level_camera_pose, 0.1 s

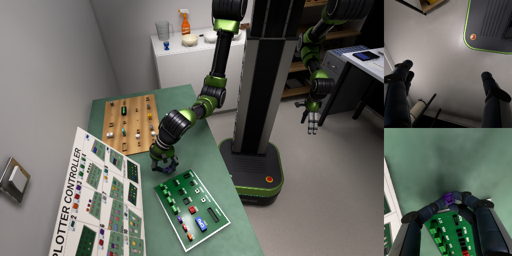R -131 714 515, 3 100 2, 94 -3 35, 5, tips 0 -12 143, 12 15 147, -12 7 145. L 568 803 833, -5 93 -36, 13 37 92, 126, tips 0 75 145, 12 -74 147, -12 -74 147. Base. Camera 1594, -3 69 72, 100 4 0
R467678379503600502594497535005t500500500i500500500m500500500 L642701458495593464513537592126t500500500i500500500m500500500 B500500500

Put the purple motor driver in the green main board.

R467675379503600502594496535000t500520489i500473487m500490495
